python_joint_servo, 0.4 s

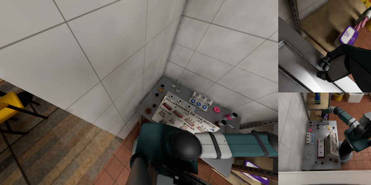R joints 76 82 56 34 38, 243 -597 19, 27 43 -86, -30 -81 -50, 10, tips 15 33 125, 24 59 125, 6 58 125. Torso joints 755. Base. Camera 5 190 931, 49 12 -86, 24 -97 0
arm.servo_j([1.326, 1.426, 0.977, 0.592, 0.659])
arm.gripper.move(0.010)
arm.move_thumb(0.015, 0.033, 0.125)
arm.move_index(0.024, 0.059, 0.125)
arm.move_middle(0.006, 0.058, 0.125)
torso.move(0.755)
base.move(0.000, 0.000, 0.000)

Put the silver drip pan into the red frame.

arm.servo_j([1.324, 1.431, 0.975, 0.595, 0.661])
arm.gripper.move(0.001)
arm.move_thumb(0.015, 0.039, 0.124)
arm.move_index(0.024, 0.053, 0.126)
arm.move_middle(0.007, 0.055, 0.125)
